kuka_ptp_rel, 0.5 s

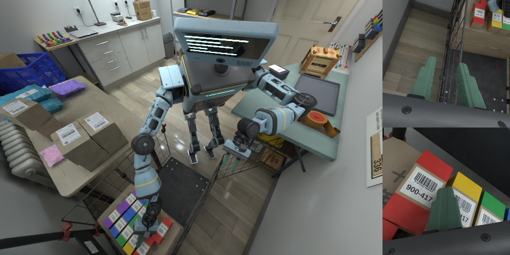R joints 102 43 -120 49 29 -38 69, 660 -600 613, 53 -59 -61, -23 -79 57, 0. L joints 122 15 -91 104 -120 56 -134, 530 -107 889, 42 -54 -73, -79 -61 0, 29. Torso joints 319. Base. Camera 724 -332 1490, -61 18 -77, 30 95 -2

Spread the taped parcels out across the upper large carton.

R: PTP_REL {A1 -1.20, A2 -4.60, A3 1.13, A4 -6.59, A5 3.61, A6 1.20, A7 -3.57}
R: GRIP(0.2)
L: PTP_REL {A1 0.00, A2 -0.09, A3 0.00, A4 -0.11, A5 0.03, A6 0.01, A7 -0.04}
